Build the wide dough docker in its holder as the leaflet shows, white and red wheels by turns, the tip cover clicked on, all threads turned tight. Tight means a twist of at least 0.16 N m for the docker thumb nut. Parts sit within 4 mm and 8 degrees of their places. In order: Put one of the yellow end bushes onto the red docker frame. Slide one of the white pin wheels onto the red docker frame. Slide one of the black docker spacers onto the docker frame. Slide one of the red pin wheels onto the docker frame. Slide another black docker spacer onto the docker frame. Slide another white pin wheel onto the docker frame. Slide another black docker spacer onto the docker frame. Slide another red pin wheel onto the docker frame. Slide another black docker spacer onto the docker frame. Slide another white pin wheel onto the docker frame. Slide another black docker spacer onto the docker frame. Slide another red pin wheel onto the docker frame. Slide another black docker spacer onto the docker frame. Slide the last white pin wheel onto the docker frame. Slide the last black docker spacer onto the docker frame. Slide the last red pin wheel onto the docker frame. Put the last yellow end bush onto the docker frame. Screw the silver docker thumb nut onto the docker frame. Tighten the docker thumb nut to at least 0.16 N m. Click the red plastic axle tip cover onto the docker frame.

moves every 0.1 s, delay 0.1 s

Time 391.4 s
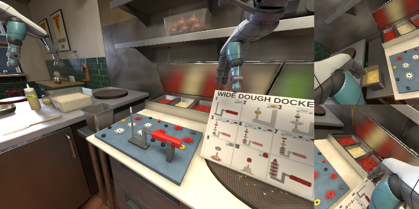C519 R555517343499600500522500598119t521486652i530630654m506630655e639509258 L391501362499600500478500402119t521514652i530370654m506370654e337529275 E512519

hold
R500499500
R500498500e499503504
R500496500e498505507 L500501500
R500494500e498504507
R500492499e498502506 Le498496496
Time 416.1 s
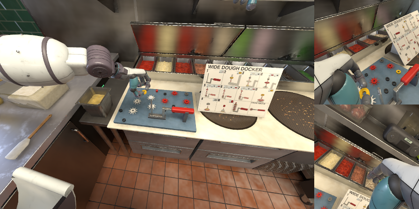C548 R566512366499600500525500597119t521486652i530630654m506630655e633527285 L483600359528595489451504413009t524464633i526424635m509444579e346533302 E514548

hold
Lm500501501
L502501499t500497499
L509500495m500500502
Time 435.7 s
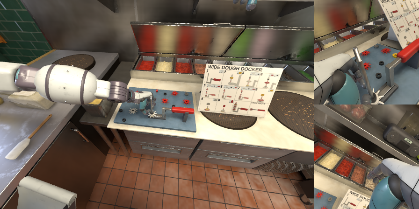C548 R566512366499600500525500597119t521486652i530630654m506630655e633527285 L489635360529595488450504413008t524463634i527426636m509444579e357542315 E514548

L515495539500498500500t500507500i499490499m500500507e524491523
L526499541500495500500t500508500i499491500m500500508e533496530
L534501540500492501500t500505500i499494500m500500506
L537501537500490501500t500501500m500501505
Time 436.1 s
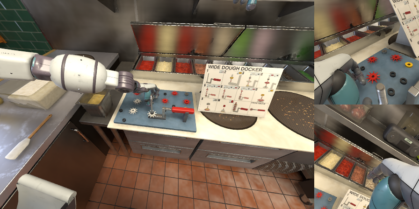C548 R566512366499600500525500597119t521486652i530630654m506630655e633527285 L496633376529595489455504411022t524472634i526414635m509445589e366538323 E514548

L539502534500489501500
L539504534501488501500m500500502e545509529
L539508533501488501500e547509528
L539512532501488501500e548512525
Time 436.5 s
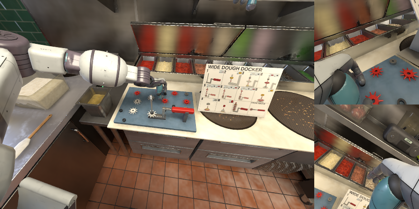C548 R566512366499600500525500597119t521486652i530630654m506630655e633527285 L513635392529595493469502405022t524471634i525413636m509446593e384540336 E514548

L537519531500488502500
L535519530501490501500
L528520523501493501500
L519518516e528513509
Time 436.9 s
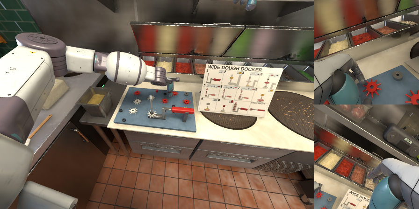C548 R566513366499600500525500597119t521486652i530630654m506630655e633527285 L528642404528596497483501401022t524471634i525412636m509445593e404546345 E514548

L510509509
L503504502
hold
hold
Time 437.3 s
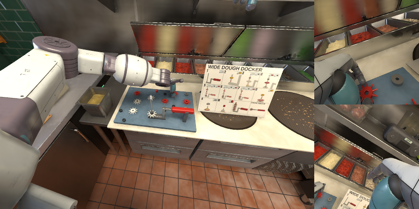C548 R566512366499600500525500597119t521486652i530630654m506630655e633527285 L531645408527596498485502401022t524471634i525412636m509445593e411549347 E514548

L502502501t500498500i500502500
L503504502t500495500i501505500
L503505502500499500500i501505500
L501504501i501505500
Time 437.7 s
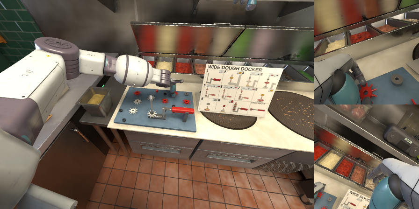C548 R566513366499600500525500597119t521486652i530630654m506630655e633527285 L532646408527596498485502401018t524468634i526416636m509445593e412550347 E514548

Lt500498500i500505500
Lt500503500i500505500
Li500505500
Lt500499499i500501499
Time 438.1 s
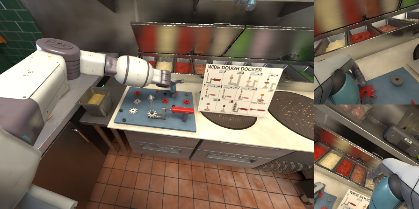C548 R566512366499600500525500597119t521486652i530630654m506630655e633527285 L532647409528596499486503401015t524468633i526421635m509445593e413551348 E514548

Lt500495498i500503498m500500497
L500502499t501492497i501505497m500501496
Lt500493498i501507497m500501496
L499500499t500493498i501509497m500500496
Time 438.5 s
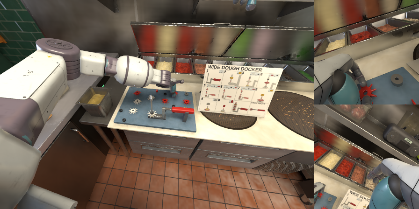C548 R566512366499600500525500597119t521486652i530630654m506630655e633527285 L532647408528596499486503401013t525467633i526420635m509446590e412551348 E514548

L495489494i501508497m500500496
L490475487500501500500t500494497m500500496e482484496
L483462479500503499500m500500496e472475492
L478458471500505500500t500493497i501509497m500500496e465473487
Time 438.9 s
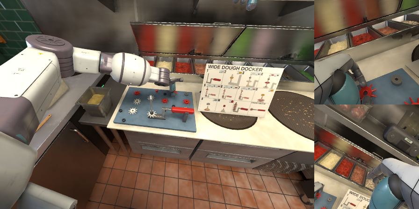C548 R566512366499600500525500597119t521486652i530630654m506630655e633527284 L529640404528596499485503401013t525466634i526421635m509446585e408547346 E514548

L475457468500507500500m500500496e460473483
L475459467499509499500i502509496e459473481
L473463466498510499500m500499498e459476478
L473462466499510499500e459477475
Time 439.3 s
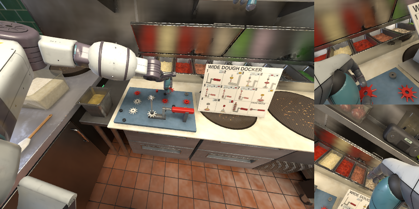C548 R566512366499600500525500597119t521486652i530630654m506630655e633527285 L519622391529596496475503403013t525466634i526421636m509446580e392537340 E514548

L473460467499510500500e460476473
L473462465499510500500e462480472
L474461465499510499500e462482469
L472466464498510499500e461485466
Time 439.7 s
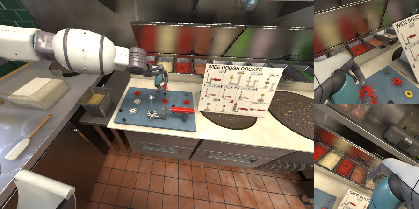C548 R566512366499600500525500597119t521486652i530630654m506630655e633527285 L508606376529595492462504408013t524467634i527421636m509445579e375528329 E514548

L469477460498509500500
L467489458498508500500
L472498464499505500500
L479504472499503500500
